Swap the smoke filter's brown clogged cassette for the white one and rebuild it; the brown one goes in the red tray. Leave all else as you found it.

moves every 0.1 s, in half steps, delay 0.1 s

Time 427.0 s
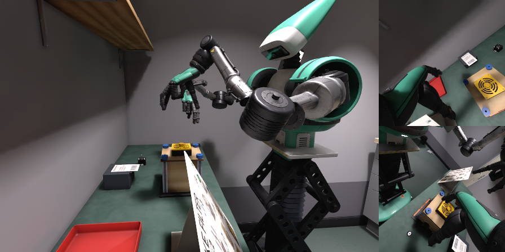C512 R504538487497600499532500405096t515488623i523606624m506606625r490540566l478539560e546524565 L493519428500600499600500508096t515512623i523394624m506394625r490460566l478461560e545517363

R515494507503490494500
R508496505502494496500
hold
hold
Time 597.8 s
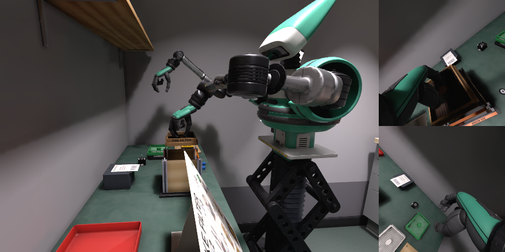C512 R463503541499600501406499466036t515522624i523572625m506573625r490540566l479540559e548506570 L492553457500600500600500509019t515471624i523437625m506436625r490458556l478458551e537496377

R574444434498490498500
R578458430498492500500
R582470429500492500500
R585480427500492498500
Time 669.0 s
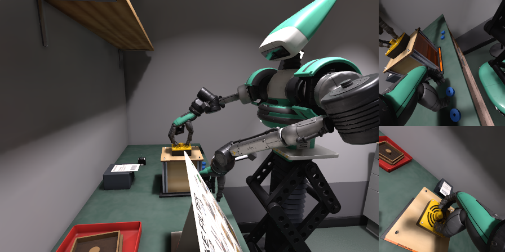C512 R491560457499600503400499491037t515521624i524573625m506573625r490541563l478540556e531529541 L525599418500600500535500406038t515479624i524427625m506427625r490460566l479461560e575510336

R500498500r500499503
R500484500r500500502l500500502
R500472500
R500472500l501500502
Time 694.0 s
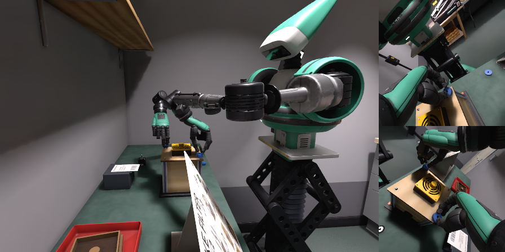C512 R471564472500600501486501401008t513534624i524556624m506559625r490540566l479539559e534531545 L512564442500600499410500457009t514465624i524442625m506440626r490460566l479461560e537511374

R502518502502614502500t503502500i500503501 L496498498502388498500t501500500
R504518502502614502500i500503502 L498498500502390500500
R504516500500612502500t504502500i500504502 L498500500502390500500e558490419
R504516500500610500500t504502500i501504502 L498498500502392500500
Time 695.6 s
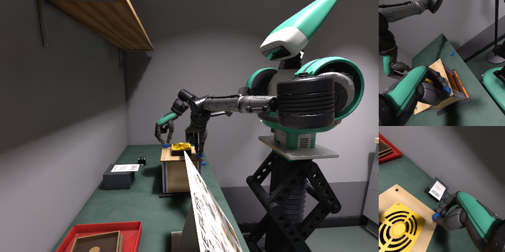C512 R472562473501600501405501467007t516536625i524559626m507558626r490540566l479539559e538534550 L511566442500600500497500400008t517465624i524441625m506443624r490460566l479461560e554509349

R498500500496390498500 L500514500500612498500t497500500i499501500e441520567
R498500500494386497500 L500514500500616498500m500497503e438520580
R498500500494384497500 L500514500500618498500m500496503e441512589
R498498500496384498500 L500514500500618498500t496500499i500501500e447504593
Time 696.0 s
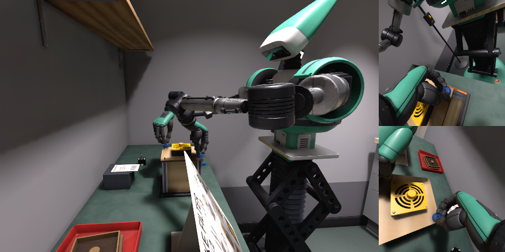C512 R472563473501600502458502409008t515535625i524558626m507558625r490540566l479539559e538531552 L511566442499600500426500433007t516465625i523442625m506444624r490460566l479461560e542512364

R496498498496384498500 L500514500498618498500m501494503e455500594
R498500498496384498500 L500514500498616500500m501494504e459494594
R498498498496384498500 L500514502498616500500m501493504e467464589
R500496500498410498500 L500512502498592498500t498499500e479450568
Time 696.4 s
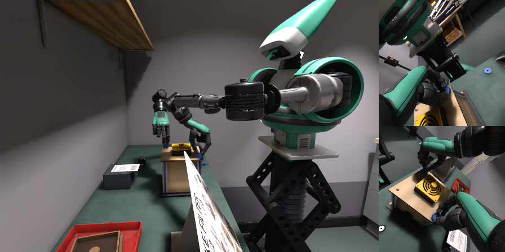C512 R471563473500600500538500408008t515535625i524558626m507558625r490540566l479539559e528527536 L511566442500600500400500509007t514466624i524442625m506445624r490460566l479461560e534508382

R500496500500454500500 L498512500498548498500m501491505
R500500500502486500500 Lm501490505
R498500500 L500512502500504500500t500499500
Lm500489505
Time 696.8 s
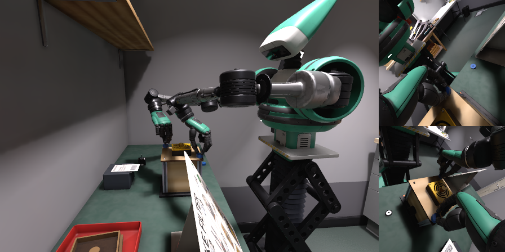C512 R472562472499600500557500418008t515535625i524558626m507558625r490540566l479539559e526525530 L511566442500600499405500530007t513465624i524442625m506445624r490460566l479461560e533504387

Lt501499501
Lm500488506
Lt502499501m501487506
R496502502 Lt502500500
Lt503500500m501487506
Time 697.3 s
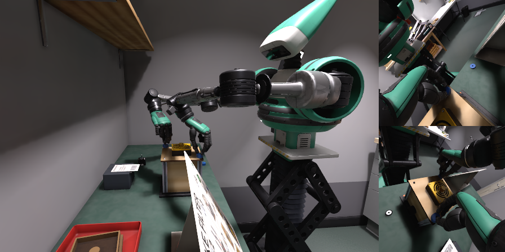C512 R471562472499600500556501417008t515535625i524558626m507558625r490540566l479539559e526525530 L511566442500600500405500530006t513464625i524441626m506444624r490460566l479461560e533504387

Lt503501500m501486506
Lt503501500
Lm501485506
R500502500 L502512500
R500516500 L502500500i500501499m500484506
R500528500500508500500 L502486500500494500500
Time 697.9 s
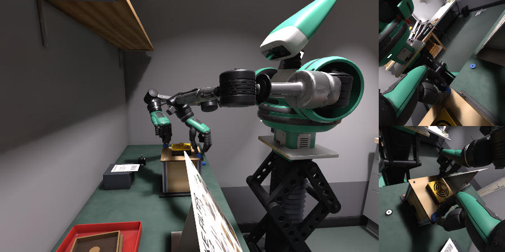C512 R471563473499600500556501417008t515535625i524558626m507558625r490540566l479539559e526525530 L511566441500600500405500530007t515464625i524442626m506444624r490460566l479461560e533504387

R500524500500546500500 L502486500500454500500m500485505
R498520502502588500500i500501500 L500492502500412500500t499500500i500499501m500503499e515500447
R498520502504612500500t500501499e551530597 L498500500502390498500m500511496e523502426
R498520502502616500500m500503502e554518592 L496500500502386498500m500512496
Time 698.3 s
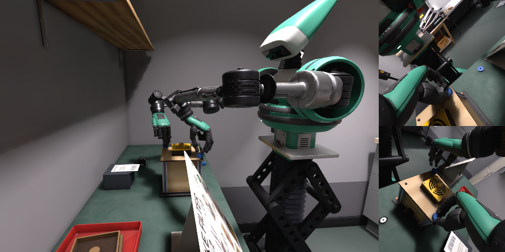C512 R471564472500600500519500402007t515534625i524557625m506556624r490540566l479539559e532530543 L512564442499600499401499489013t516465625i524442625m506432629r490460566l479461560e536504377

R500520502502614500500 L496498500502386498500m500507497
R500520502502612500500i500504501m500504503e539516550 L496496500502388500500e553494413
R500520500502612502500m500505503e530526525 L496500498504390500500
R502518500502612500500t501503499e516528502 L496500498504390500500
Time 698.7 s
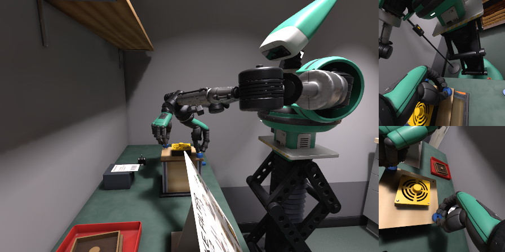C512 R471564473500600500442500419007t514533624i523556624m506556624r490540566l479539559e540532554 L512564442500600498439499420009t515465625i524441626m506441625r490460566l479461560e545503359

R500518500500606500500t502504500i500505502m500506504 L496498500504396500500
R500516498500600500500i501505502m501506504e497516486 L498498500502402500500e549458454
R500516498502592500500m501507504e480522456 L498498500502410500500e537442471
R500516496502582498500t503504499i501500500m501507504e477518450 L496498500502420502500
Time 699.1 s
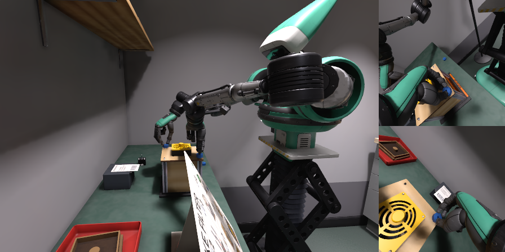C512 R471564473499600499402499479010t513534625i524561626m506556624r490540566l479539559e538535549 L512564441501600499508499400008t515465625i524441626m506441625r490460566l479461560e555494349

R500516496500574498500t504504499i500498499m501507504e475510447 L498500500502426500500e518452496
R500514496500566498500t505505499i500497499m501507504e477506450 L498500500502434500500e511482495
R501500494502544498500m501508505e484502462 L498516500502458500500e503514494
R499488494500514498500t505505499 L496528498500488500500e494522499
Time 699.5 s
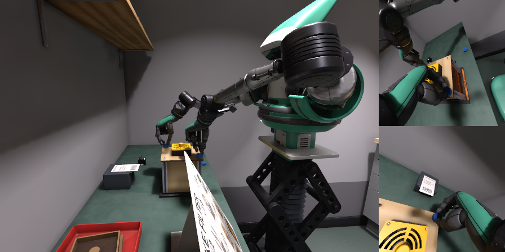C512 R471564473500600500405500530008t515535625i524558625m506558626r490540566l479539559e533536539 L512565442500600501557501418008t515465625i524441626m506441625r490460566l479461560e558490348

R496488496500476500500 L496522498498526500500e494516499
R498494502500446500500t499499500m500500499 L498516496498552500500e492528503
R500498504500432498500t498497500m499495497e524500546 L498516498498566498500e490556499
R498502502498422498500m499495497 L498516498498578498500t498500500m500498502e481584506
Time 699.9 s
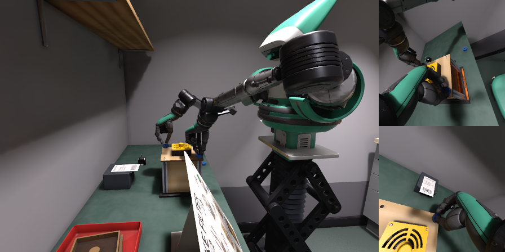C512 R471562473500600501400500501008t517537624i524558625m507562627r490540566l479539559e536535545 L512566442499600500530500405008t517465625i524441626m506443624r490460566l479461560e556496348

R496502498498410498500 L498516498500592498500t497500499i500501499e472582519
R496502500498398498500m500498499 L498516498502604498500
R498502500496390498500 L498516498500612498500m500497502
R498500502496386498500 L498514500500616498500t496499500m500496503
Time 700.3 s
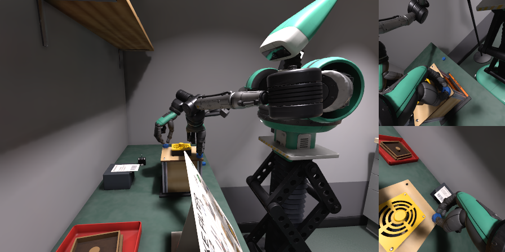C512 R471562472501600502418501443008t516536624i524558625m506559626r490540566l479539559e540533553 L511566442499600500471500404008t517465624i524441625m506444624r490460566l479461560e548508355

R496500502496384498500 L498514500500616498500e439514589
R496498500496384498500 L498514500500616498500m501495504e442502597
R498500498496384498500 L498514500498618498500m501494504e450490600
R498498500496384498500 L500514502498618498500t496499500m501494504e461490595
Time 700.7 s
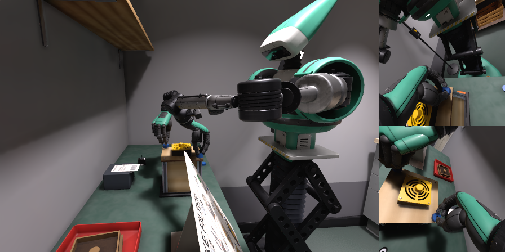C512 R471562473500600501485501401007t516536624i524558625m506558625r490540566l479539559e534531546 L511566441499600500410500457008t516465624i524442625m506444624r490460566l479461560e537508373

R498500500498384496500 L500514502498618498500m501493504
R498504498498404498500 L500508502498596498500t496498500m501492505
R500518498500448498500 L500492502498552498500
R500526500502506500500e503504506 L502484500500496498500i500500501m500492505
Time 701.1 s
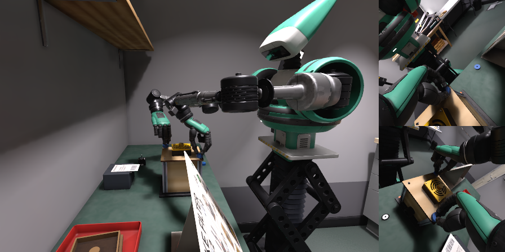C512 R471563472499600499555500416007t516536624i524558625m506558625r490540566l479539559e526526530 L511566442500600500404500527006t513464625i524442625m506444625r490460566l479461560e533507386

R502520502504564500500t499500500e529528559 L504488500500440500500t501501500m500493503
R500518504504600500500e548542587 L502496502500402500500t503501500m500502498
R500520504504616500500i500502501m500503502 L498500502500388498500m500505497
R500520504502618500500t501502500 L496500500502386498500m500505497
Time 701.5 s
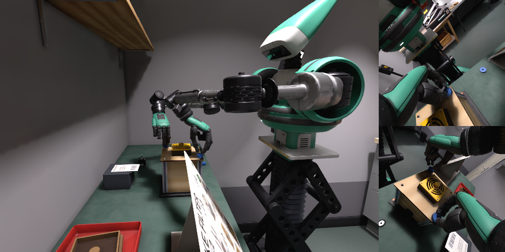C512 R471564472499600500511500401007t514534624i524556625m506556624r490540566l479539559e533532544 L512564442499600499402499481010t514464625i524442626m507438627r490460566l479461560e537508375

R502520502502614500500i500503501 L496498500502386500500e547500408
R502518502502612500500t502503500i500504501m501504503 L498498500504388500500
R502518500502612500500m501505503 L496498500504390500500e558490417
R502518500500612500500i500505501 L496500498502392500500
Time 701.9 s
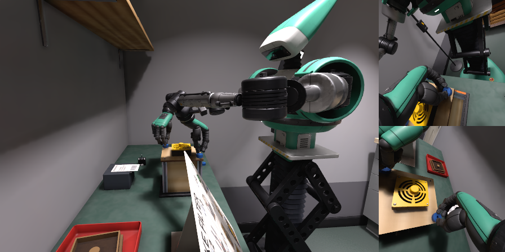C512 R471564473500600501435500424007t514534625i523556625m506556624r490540566l479539559e540533553 L512564442500600499446499416008t515464625i524442626m507441625r490460566l479461560e547507357

R502518498500608500500t503503500i500505502m501505504 L498498498502396500500e554472441
R502516496500602500500m500506504 L498500500504400500500
R502516496500594500500t504504500i500499500 L498498500502406502500
R503516494500586500500i500497499e473510445 L498500500502414500500
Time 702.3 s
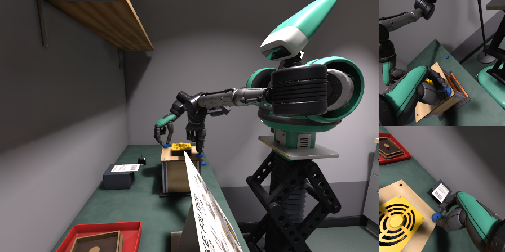C512 R471564473500600500400500495010t513534625i523561626m506556624r490540566l479539559e537536547 L511564442500600499525499403008t515464625i524442626m507442625r490460566l479461560e557501347

R503514494502578500500t505504499m501507504e471504443 L498502500502426500500
R501500494500550500500m501507504 L498514500502454500500e507510493
R499488492500514498500t506504499m501507504 L498526500502486500500
R496488496500472498500 L498524498500528500500
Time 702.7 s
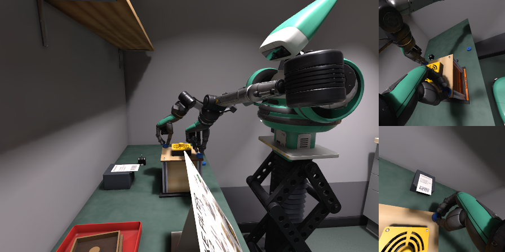C512 R471564473500600500405500531008t516536625i523559625m506560626r490540566l479539559e533536539 L512566442500600501557500418008t515464625i524442626m507442625r490460566l479461560e558502346

R498492500498438500500t499499500m500501501 L498516496498562500500
R500500502498418500500t497498500m500496498 L498516498498582500500i500500499
R498502502498408498500t497497500m499495497 L498516498498594498500m500498502e471550525
R496502500498398498500 L498516498500604498500t498500500e458552542
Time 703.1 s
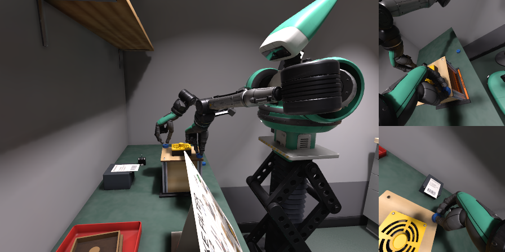C512 R472563473500600501401501486008t516537624i523559625m507561627r490540566l479539559e538534549 L512566442499600500516500401008t516465625i524441625m506444624r490460566l479461560e555506348

R496500500496390498500e519492532 L498516498500610498500m500497503e446540559
R498500500496386498500 L498516500500614498500t497500500i500501500m500496503e441526573
R498500500496386498500 L498514500500618498500e437518586
R496498500496384498500 L498514500500618498500m500495503e441508595
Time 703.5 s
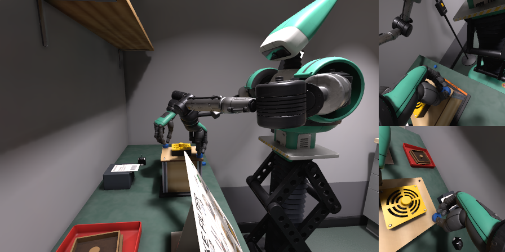C512 R471563473500600502440502420009t515535624i523559625m506559626r490540566l479539559e539532552 L511566441499600500442500419007t517465625i524441625m506444624r490460566l479461560e544511362

R496500500496384498500 L498514502498618498500t496500499m500494503e448494598
R496498498496384498500 L500514502498618498500m500493504e457488596
R498500498496384496500 L500514502498618498500e465492591
R500500500496392498500 L500512502500610498500t496499500m500492504e477502574
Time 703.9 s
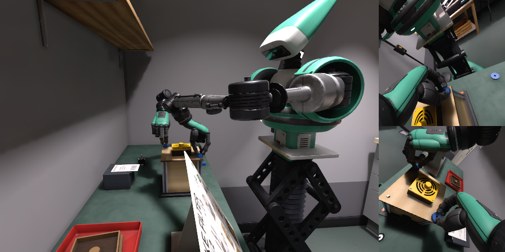C512 R471563473500600501528501404009t515535624i523559625m506559625r490540566l479539559e530529538 L511566441500600500400500499007t515465624i524442625m506445624r490460566l479461560e535509380

R500512500498430498500 L500498504500570498500m501491505
R500524500502480500500 L502486504500520498500
R502524500502540500500 L502484502500460500500t501500500m501491504
R500518504504588500500 L502490500500414500500t502500500m500498500
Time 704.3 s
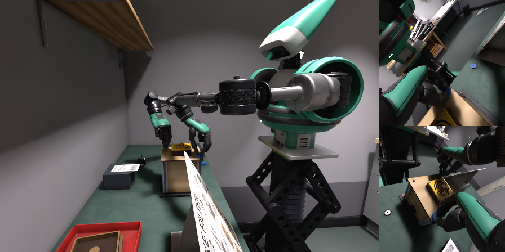C512 R471564472499600500552500415008t515534624i523558625m506557624r490540566l479539559e528528533 L511564442500600500403500525010t512464624i524442625m507437628r490460566l479461560e534509384

R500518504504612500500m501502502 L500498500500390498500t503500500m500504497e525508426
R500520504504618500500t501502500 L496500500500386498500m500506497
R502520504502616500500i501502501m501503503 L496500500502386500500
R502520502502614500500t502503500 L498500500502388500500e553500407
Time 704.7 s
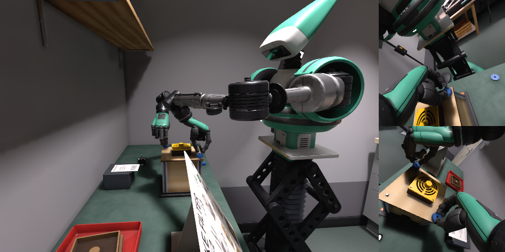C512 R470564472499600501478501403008t514534625i523557625m506556624r490540566l479539559e537532550 L511564441500600499413499450008t515464624i524442625m507440626r490460566l479461560e541511367

R504520500502612500500i501503501m500504503 L498498500504390500500
R504518500500612500500 L498498500504392500500e560484421
R504518498500608500500m500505503 L498498500504394500500
R504518496500606500500t503503499i500503501 L498498500502396500500
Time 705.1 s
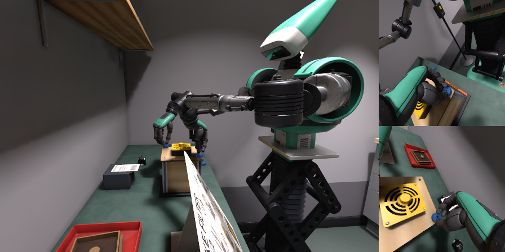C512 R471564473500600500415500447008t513534625i524558625m506556624r490540566l479539559e540534553 L511564442500600499474499403008t515464624i524442625m507441625r490460566l479461560e552508351

R502516496500600500500t503504499m501506504 L498500500502402500500
R503516494500592500500t504504499i500499500e473514445 L498498500502412500500e531468475
R503516494500584500500t505504499m501506504e471508441 L498500500502418500500
R503516492500560500500m501507504e480506454 L498500500502442500500e509494493
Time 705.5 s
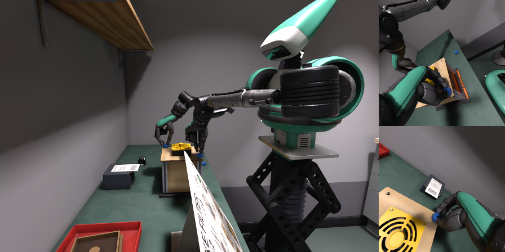C512 R471565474500600500401500513009t513534625i524559626m506557624r490540566l479539559e535536542 L512564442500600500541499409008t515464624i524442625m507441625r490460566l479461560e558502346

R501514492t506505499e490506475 L496498500502472502500
L496500498
R499516492498502498500t506505499i499499499m501507504 L496500498500500500500
Rt506505499
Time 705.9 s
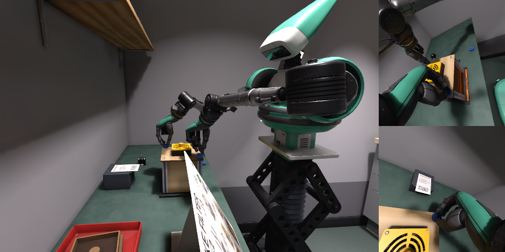C512 R471565474500600501405500531009t513534624i524559626m506558624r490540566l479539559e533536539 L512564442499600500558501418008t515464624i524442625m507441625r490460566l479461560e559503345

Rm501507505
Rt507505499
Rt507506499
R499516492m501508505
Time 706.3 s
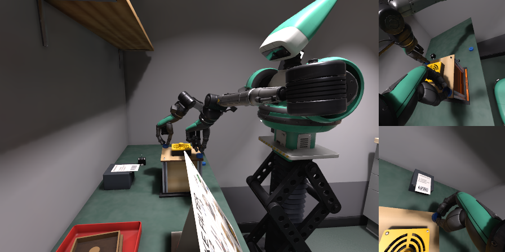C512 R471565474500600501405500532008t514534625i523558625m506557625r490540566l479539559e533536539 L512564442500600500557501418008t515464624i524442625m507441625r490460566l479461560e559503345

L492504495
R499516492498500500500
Rt507506498
Rm501509505
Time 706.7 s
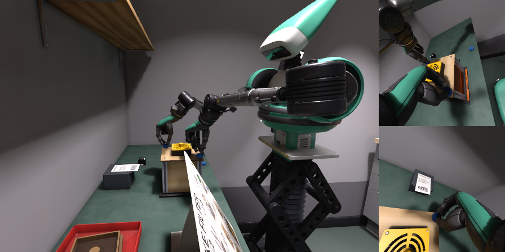C512 R471564474500600501405499532008t514534625i523558625m506557625r490540566l479539559e533536539 L511564442500600500557501418008t515464624i524442625m507441625r490460566l479461560e559503345

Rt507507498
L494502497
R497508492 L494512497
R497494492t503507498 L496526498
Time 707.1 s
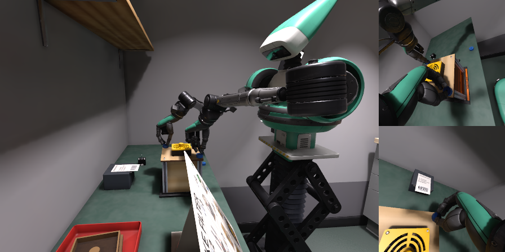C512 R471564473500600501405500532008t518535625i523558625m506558626r490540566l479539559e533536539 L511565441500600500557501418008t515464624i524442625m507441625r490460566l479461560e559503345

R497488494498480498500t501507498m501509504 L496528498500520500500
R496492498498448498500t496498501 L498520496498552498500
R496498502498424500500t495495501m499495497 L499520494496574498500i500498501
R498502502496412500500t496495501m499492496 L500520496498588498500e478540520
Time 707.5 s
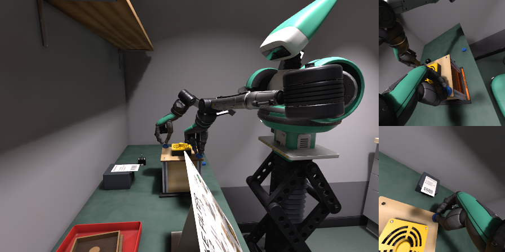C512 R471563473501600501400501501008t517538624i523558625m507565629r490540566l479539559e536535545 L510566442499600501530501405007t515465624i523443625m507443625r490460566l479461560e557505346

R498502500496402498500 L502520496498600498500i500498501
R498500498498394498500 L502520496498608498500m500498501
R498498498498392500500m500499499 L502520496498610500500
R498498498496390498500 L501520494498610500500
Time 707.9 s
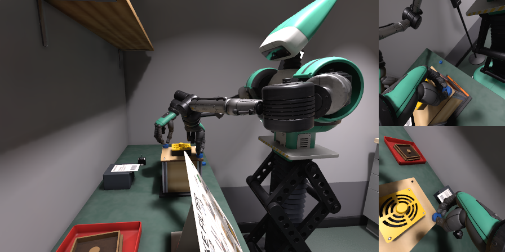C512 R471563473500600502432502427007t515536624i523558625m506559625r490540566l479539559e540532553 L511566442500600502450501414007t515465624i523442625m506442625r490460566l479461560e548512356

R498498500496390498500 L501520494496612500500i501498502e441506587
R496498498494388497500 L501520494496612500500e445492591
R496498498496386498500 L499520494496614502500e453486592
R496498496496384498500 L499520494498616502500i502496501m499499501e464490587
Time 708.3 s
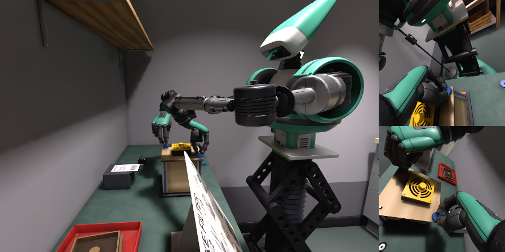C512 R471563473500600501506501400007t515536624i523558625m506558625r490540566l479539559e534530546 L511566442500600501403501477007t515465624i523444625m506441625r490460566l479461560e537511374

R496498496498384498500 L497520494498616502500e472500582
R498506496498406498500 L497514494496596502500i502495501
R498520498500448498500 L496498496498552502500i502495502m500499501
R498528500502504500500 L496490496498496500500
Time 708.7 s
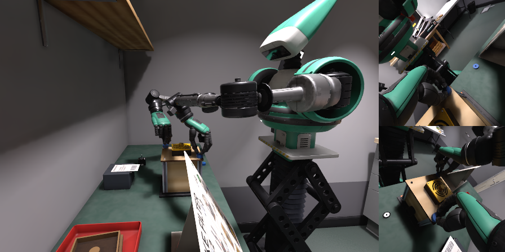C512 R471564472500600499556500417007t516536624i523558625m506558625r490540566l479539559e526526530 L511566442501600500404500529009t515465624i524441626m505441626r490460566l479461560e533510386

R500522500504562500500 L498490498500438500500i500498501
R502522500504602500500 L498494500500402500500i499502499m501501499e520508438
R500522502502616500500i501501501 L498498500500388500500
R500522500500616500500t500500501 L496500500500386500500i499502499e539504411
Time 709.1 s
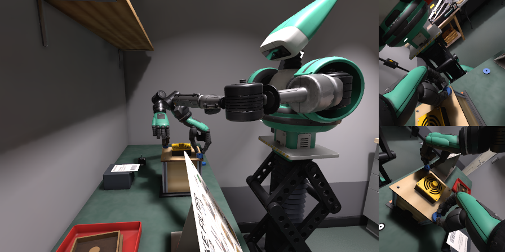C512 R471564473499600501500501400007t514535624i523557624m506558625r490540566l479539559e533531544 L511564441500600500404500471009t515465624i524441626m506441625r490460566l479461560e537511375

R500522500500614500500i501502502m500500501 L496502498500386498500
R502522500500612500500i500503502e536520540 L496500498502388498500
R502522500500612500500i500504501e527526517 L496498498502390500500
R502522500500612500500t503501500i501506501 L496498498502390500500
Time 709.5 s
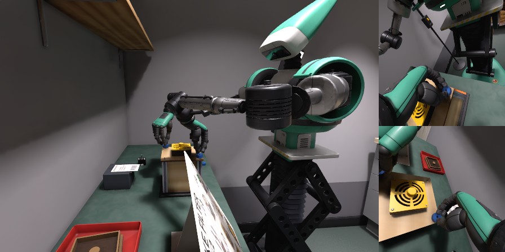C512 R471564473500600501428501430007t512535625i523555625m506558625r490540566l479539559e540534553 L511564441501600499454499411008t515464624i524441626m507442625r490460566l479461560e547511357

R502522498500610502500 L498500500502392500500e559476433
R500522496500606502500t504501500i501505501 L498500500502396502500
R500520496500600500500t505501500i500499500e477518448 L498498500502404502500
R500520496502592500500t506501500e471510441 L498500500502410500500
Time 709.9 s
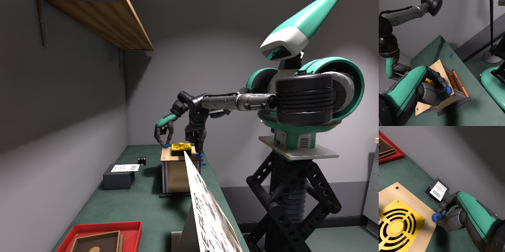C512 R471564473501600500400501498010t512535624i524561626m506558625r490540566l479539559e537537546 L511564441500600499527499404008t515464624i524441626m507442625r490460566l479461560e557506346

R500514496502576502500t507501500e477506446 L498506502502428500500e513500487
R500498496502542502500 L498520502502460502500
R498490496500502500500t507501500 L496526500500498502500
R496488498500460500500t501501500 L498520498498542500500
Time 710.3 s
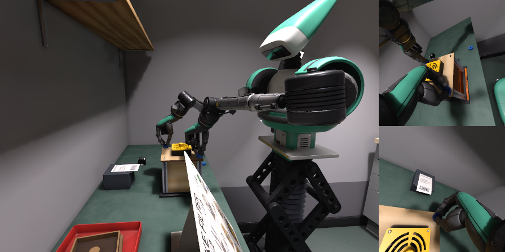C512 R471564472501600500404501528008t518535624i524559626m506558626r490540566l479539559e534537539 L511566442499600501555501417007t516465624i524442625m507443624r490460566l479461560e559507345

R498494500498430500500t497500500 L500518496498572498500
R498500502498412500500 L500518498498588498500
R498500500498404500500 L500518498498596498500t499500500m500498502
R498502498498398498500 L500518496498604500500m500497502e453524548
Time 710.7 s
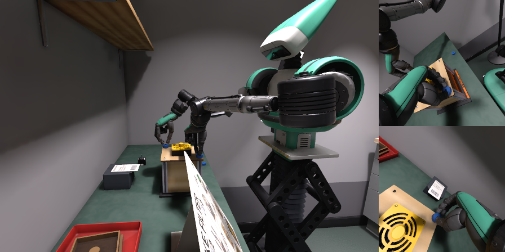C512 R471563473501600501404501471008t516536624i524559626m506558626r490540566l479539559e538535550 L511566442500600500501500400007t516465624i524442625m506443624r490460566l479461560e555510349

R498500498496392498500 L500518496500610500500t498500500e444520563
R498498500496386498500 L500518496498616498500i500501500m500496502e438516578
R498498500496384498500e486498483 L500518496498618498500t499501501m500496503e439512589
R496498498496384498500 L498518496498618500500e445506593
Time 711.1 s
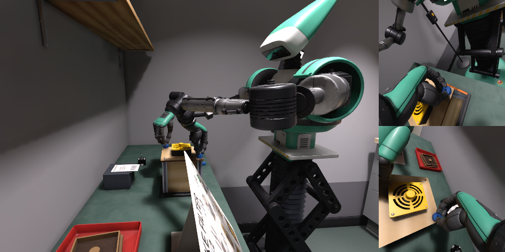C512 R471563473500600502454502411008t515536624i524559626m506558626r490540566l479539559e538532551 L511566442500600501429501430007t514464624i523442625m506443624r490460566l479461560e543512364

R496500498496384498500 L498518496498618500500m500496503e455502592
R496498498496384498500 L498518496498618500500i501501500e461496593
R498498496496384498500 L498518496498618500500m500495503e470484584
R498504496498400498500 L496512496498600500500e480480564
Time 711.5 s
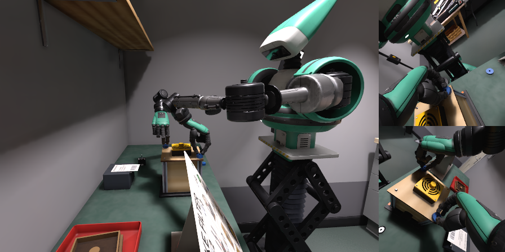C512 R471563473499600500534500406008t515536624i524559626m506558626r490540566l479539559e529529536 L511566442500600501400500506007t514464625i524442625m506443624r490460566l479461560e534510382

R498518498500444498500 L496498496498556500500m500494504
R498526498502498498500 L496488496498502500500i500500501
R498522500504558500500 L498488498498444500500
R500522502504598500500 L500494500500404500500t501500500i499500500m501500500e515506443
